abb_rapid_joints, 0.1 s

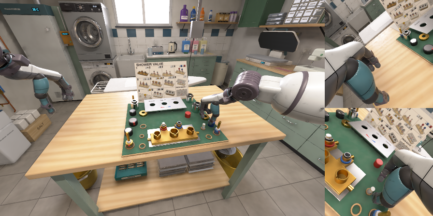R joints 125 74 -95 118 71 -57 35, 692 -330 90, 0 1 -100, 97 26 0, 19, tips 21 31 153, 22 86 154, 9 54 93. L joints 97 61 -41 113 69 -89 32, 721 318 236, 1 0 -100, -98 18 -1, 75, tips 21 -11 154, 30 -105 155, 6 -106 154. Torso joints 390. Base. Head -10 33. Camera 238 -15 481, 83 -14 -54, -17 -99 0
T_ROB_R: MoveAbsJ [125.2,74.4,-95.1,118.5,70.8,-56.9,35.1], vmax, fine, tool0;
T_ROB_R: g_MoveTo 18.7;
T_ROB_R: Set_thumb [21.5,30.8,153.1];
T_ROB_R: Set_index [22.4,85.8,154.5];
T_ROB_R: Set_middle [8.8,54.0,92.8];
T_ROB_L: MoveAbsJ [97.0,60.5,-40.8,112.9,68.6,-89.1,31.6], vmax, fine, tool0;
T_ROB_L: g_MoveTo 74.5;
T_ROB_L: Set_thumb [21.4,-10.7,153.6];
T_ROB_L: Set_index [29.8,-105.5,154.9];
T_ROB_L: Set_middle [5.9,-105.7,154.5];
Set_torso [390.0];
Set_base [0.0,0.0,0.0];
Set_head [-9.9,33.0];

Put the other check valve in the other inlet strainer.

T_ROB_R: MoveAbsJ [123.4,74.1,-95.4,118.4,68.3,-55.2,36.3], vmax, fine, tool0;
T_ROB_R: g_MoveTo 18.8;
T_ROB_R: Set_thumb [21.6,30.6,153.1];
T_ROB_R: Set_index [22.1,85.7,154.4];
T_ROB_R: Set_middle [8.7,54.1,93.0];
T_ROB_L: g_MoveTo 75.1;
T_ROB_L: Set_thumb [21.6,-10.3,153.6];
T_ROB_L: Set_index [29.7,-105.7,154.9];
T_ROB_L: Set_middle [6.0,-106.0,154.5];
Set_base [0.1,-0.1,0.0];
Set_head [-9.9,33.2];
